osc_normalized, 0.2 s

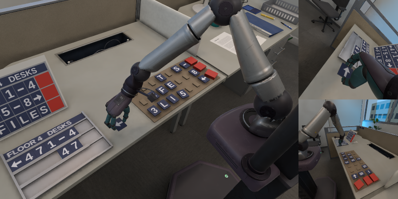R 366 428 63, 0 0 -100, -22 98 0, 39, tips 15 19 125, 24 73 126, 6 73 125, -10 43 56, -22 41 51. Base. Camera -141 657 794, 56 -41 -72, -49 -86 10

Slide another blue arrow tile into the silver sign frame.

[-0.087, 0.259, -0.005, 0.000, 0.000, 0.000, 0.48, -0.006, -0.022, 0.002, 0.000, 0.000, 0.000, 0.001, 0.016, 0.004, 0.000, 0.000, 0.000, 0.000, 0.000, 0.000, 0.000, 0.000, 0.000]
